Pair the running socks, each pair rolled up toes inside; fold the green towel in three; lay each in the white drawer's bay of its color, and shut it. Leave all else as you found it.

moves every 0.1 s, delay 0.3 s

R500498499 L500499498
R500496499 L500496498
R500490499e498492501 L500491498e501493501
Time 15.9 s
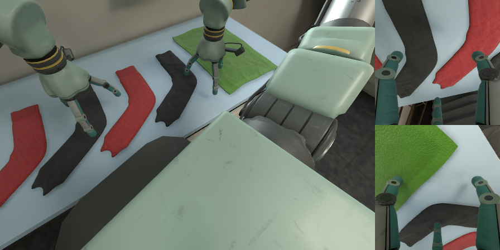C560 R518599365500600500430500428142t500418647i571541647m429541647e579509347 L430587318500600500569500572142t500582647i571459647m429459647e392522258 E454560

R500481498e499484501 L500481499e501484501
R501471498e499475500 L500472499e501475501
R501465498e499470500 L500465499e502470501
R501466498e499470500 L500466498e501470501
R500468499e498470501 L500468498e501471501
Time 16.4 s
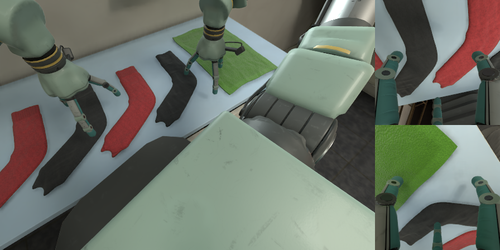C560 R518598365500600500431500428142t500418647i571541647m429541647e580509346 L430586318500600500569500572142t500582647i571459647m429459647e392521258 E454560

R500471499e498472502 L500471499e501473502
R500470499e498472502 L500471499e501472502
R500470498e498472502 L500470499e501472502
R500471498e498472502 L500472498e500473502
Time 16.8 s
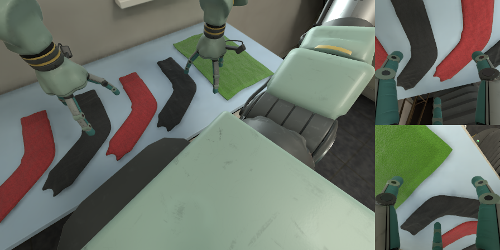C560 R518597365500600500430500428142t500418647i571541647m429541647e580508346 L430585318500600500569500572142t500582647i571459647m429459647e393520258 E454560

R500477498e497476504 L500477498e500477502
hold
hold
hold
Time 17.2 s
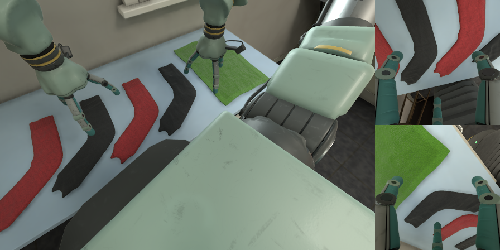C560 R518597365500600500430500428142t500418647i571541647m429541647e580508346 L430585318500600500569500572142t500582647i571459647m429459647e393520258 E454560

hold
hold
hold
R501497498
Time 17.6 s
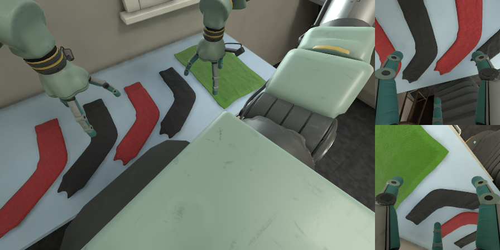C560 R518599365500600500430500428142t500418647i571541647m429541647e579509347 L430587318500600500569500572142t500582647i571459647m429459647e392522258 E454560

R501495498t500505500i496498500m504498500 L500498497500501500500t500495500i496503500m504503500
R501487499t500512500i490494500m510494500 L496498494500504500500
R500480499i490494500m510494500 L491497488500509500500t500491500i492505500m508505500
R500481499t500510499i491495499m509495499 L485497481501515500500t500489500i490505500m510505500
Rt500506500i491495500m509495500 L480497475501519500500t500490500i490505500m510505500
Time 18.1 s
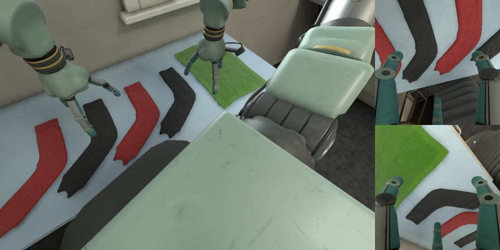C560 R518598365500600500431500428142t500419647i570540647m430540647e580509347 L430587318500600500569500572142t500581647i570460647m430460647e392521258 E454560

Rt500505500i490495500m510495500 L477497472501522500500t500493500i490505500m510505500
Rt500505500i490494500m510494500 L476496471500523500500t500495500i490506500m510506500
Rt500506500i490494500m510494500 L476496471500524500500t500495500i490506500m510506500
Rt500507500i490494500m510494500 L476496471500524500500t500494500i490506500m510506500
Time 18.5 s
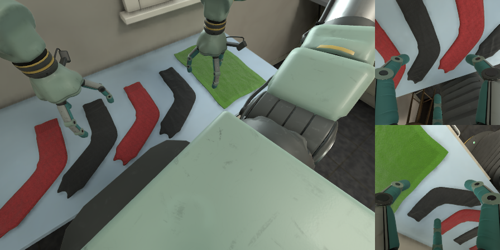C560 R518594365500600500431500428117t500433647i557533647m443533647e580507345 L426586314500600500578500563120t500568647i559466647m441466647e389521254 E454560

R501498498t500508500i490494500m510494500 L475497471500524500500t500493500i490506500m510506500
Rt500509500i490494500m510494500 L476497472500523500500t500492500i490506500m510506500
Rt500509500i490494500m510494500 L479497475500520500500t500491500i490506500m510506500
Rt500509500i489494500m511494500 L484497480500516500500t500491500i490506500m510506500
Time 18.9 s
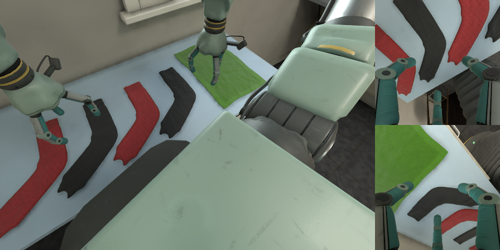C560 R518593365500600500431500428095t500440647i546526647m454526647e580506345 L419586305500600501591500542099t500562647i548472647m452472647e383519244 E454560

Rt500509500i495497500m505497500 L490498487500510500500t500491500i490506500m511506500
Rt500512500i495497500m505497500 Lt500490500i495503500m505503500
Rt500512500i497498500m503498500 Lt500488500i495503500m505503500
Rt500502499i498499499m502499499 Lt500488500
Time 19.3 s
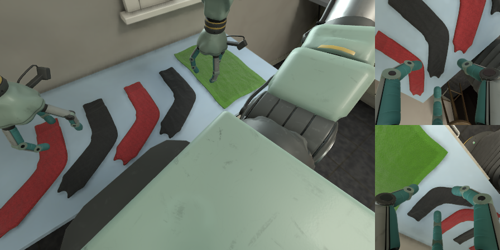C560 R518593365500600500431500428070t500450647i534520647m466520647e580506345 L412585298500600501598499521074t500551647i536479647m464479647e379518236 E454560

Rt500507498i488493496m512493496 Lt500497499i493504498m507504498
Rt500504500i499500500m501500500 Lt500489497i484509494m516509494
Rt500508499i493496498m507496498 Lt500496499i496502499m503502499
Rt500513497i487493495m513493495 Lt500497500i505497501m495497501
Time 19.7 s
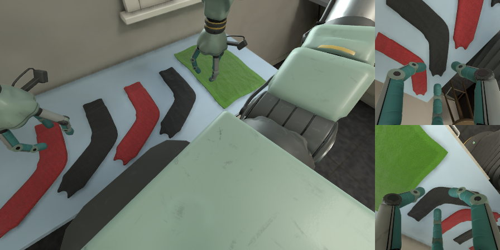C560 R518593365500600500431500428054t500463647i529517647m471517647e580506345 L411585297500600501599500517055t500538647i530483647m471483647e378518234 E454560

R500497498t500500501i504502501m496502501 L500498498i509495503
L500497497t500501501
R500497497
hold
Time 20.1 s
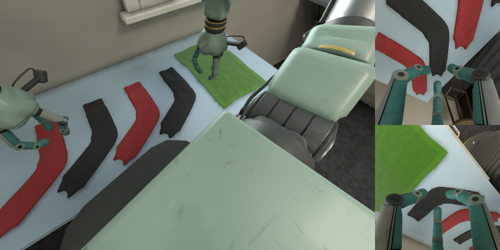C560 R518593365500600500431500428037t500470645i521512644m479512644e580506345 L411585297500600500599500517040t500532646i522487645m477487645e378518234 E454560

hold
hold
R501498499
hold
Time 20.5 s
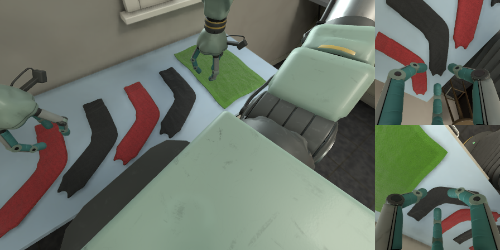C560 R518593364500600500431500428049t500467647i528516646m472516646e580506345 L411585296500600500599500517049t500533647i528484646m471484646e378517234 E454560

R499498497500500501500
R498498495499499502500
R495498493497498504500e501502501
R493498491496497506500e503503501
R490498489494497508500e505503500
R488498487493497510500e506506500
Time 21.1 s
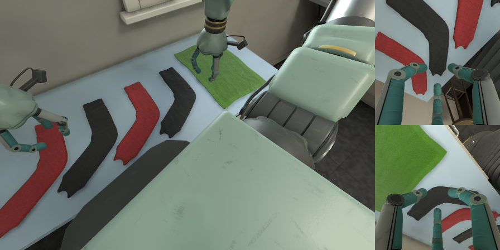C560 R518593364499600499431499428050t500467647i528516646m472516646e581506345 L411584296500600500599500517049t500533647i528484646m471483646e378517234 E454560

R485496485493496513500e507508499
R482494484492495515500e509510499
R479492483492495517500e510511499
R476490482491494519500e509513500
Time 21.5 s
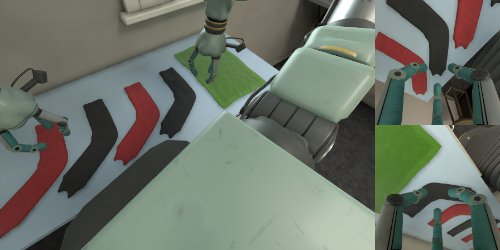C560 R515593361491599493434489426050t500467647i528516646m472516646e582508344 L411585296500600501599500517049t500533647i528484646m471483646e378517234 E454560

R473488482491495522500e510515499
R470484482491495524500e511517499
R467480483492495526500e511519500
R465475485493496528500e512520500
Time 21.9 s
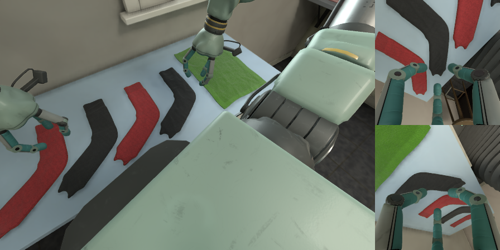C560 R508591356474595484441471424050t500467647i528516646m472516646e585511343 L411585296500600501599500517049t500533647i528484646m471483646e378518234 E454560

R464471488494497530500e512522500
R463467491494498532500e511524501
R463463495495500534500e511526501
R463459499496501535500e510527502
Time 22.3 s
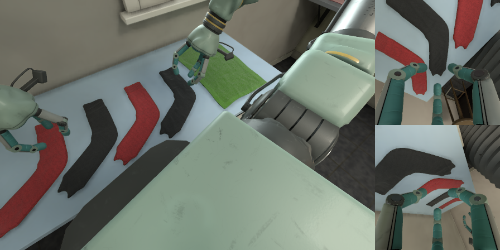C560 R497585351451583474456451425050t500467647i528516646m472516646e589515343 L411585296500600500599500517049t500533647i528484646m471483646e378518234 E454560

R465456503497504535500e509528502
R467453508498506535500e507529503
R470452514499509534500e505531504
R472452519499511533500e504531505
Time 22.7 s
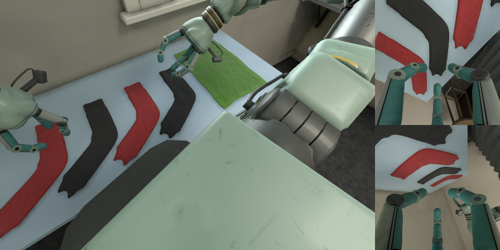C560 R485574350426560470477435428050t500467647i528516646m472516646e593522343 L411585296500600501599500517049t500533647i528484646m471483646e378518234 E454560

R475453524499514531500e502533506
R478457528499516528500e497532508
R481461532498517525500e495531509
R484467534498518522500
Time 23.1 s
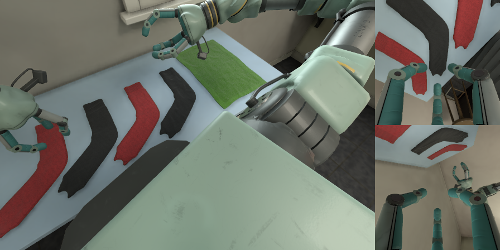C560 R475559355407530477495429430050t500467647i528516646m472516646e595530343 L411585296500600501599500517049t500533647i528484646m471483646e378518234 E454560

R485474535497519518500
R486481535496519514500
R485489533495518509500
R484498530494517504500
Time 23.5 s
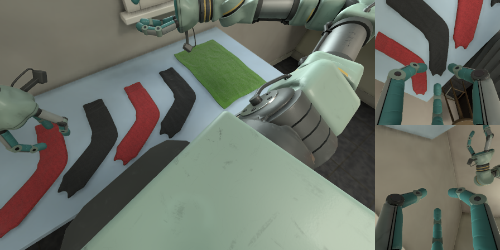C560 R469546365400504493502428431050t500467647i528516646m472516646e594539345 L411585296500600500599500517049t500533647i528484646m471483646e378518234 E454560

R482505525494514500500
R480511518494512496500e477521515
R478516510494508492500e475518516
R476522502494505488500e474518516
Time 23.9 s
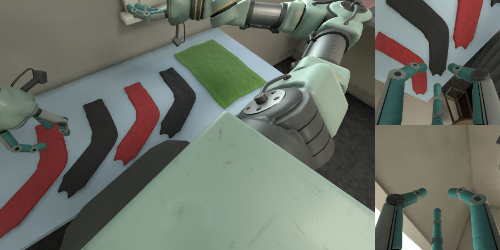C560 R464543376401494512496424435050t500467647i528516646m472516646e591548349 L411585296500600500599500517049t500533647i528484646m471483646e378518234 E454560

R474528494494501484500e473517516
R474533489494498481500
R474540485495495476500
R478546482495494472500
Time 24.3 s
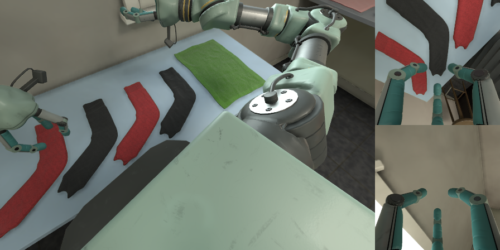C560 R457548381402503521485421441050t500467647i528516646m472516646e584553353 L411585296500600500599500517049t500533647i528484646m471483646e378517234 E454560

R484549481495493468500e466499517
R491549482496492467500e466494516
R498546483497492466500e468489515 L500499498
R504542483499491466500e470490513
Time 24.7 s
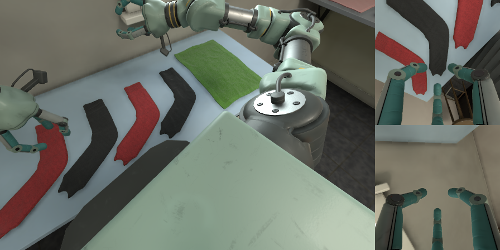C560 R450562377405527517468424444050t500467647i528516646m472516646e576557358 L411585296500600500599500517049t500533647i528484646m471483646e378518234 E454560

R509537483500490467500e470487512
R513532483501488468500e470485511
R517527483502487469500e471483510
R520521485503486470500e473482509
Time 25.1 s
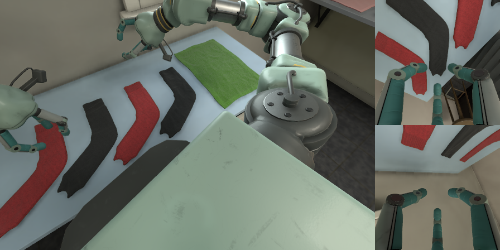C560 R449577372419559508448436443050t500467647i528516646m472516646e567554362 L411585296500600500599500517049t500533647i528484646m471483646e379517234 E454560

R522514486504486471500
R524510489504486473500
R524506491504486475500
R524502493504486477500e479482504
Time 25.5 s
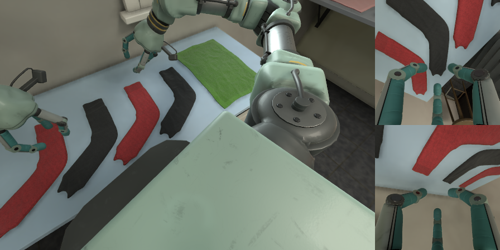C560 R455586367442581500439456434050t500467647i528516646m472516646e559549365 L411584296500600500599500517049t500533647i528484646m471483646e379517233 E454560

R524499495504486478500e482479503
R523496496504487480500
R521494497504488482500
R519493499504489484500
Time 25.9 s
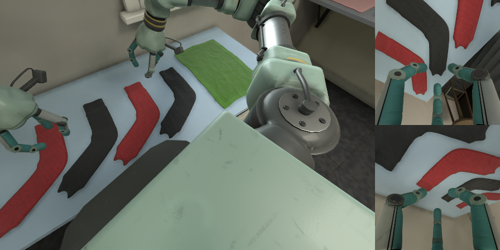C560 R463589365465594496440475424050t500467647i528516646m472516646e554545367 L411585296500600500599500517049t500533647i528484646m471483646e379517234 E454560

R517492499504490485500
R516492500503491487500
R514492500503492489500
R512493501502493491500
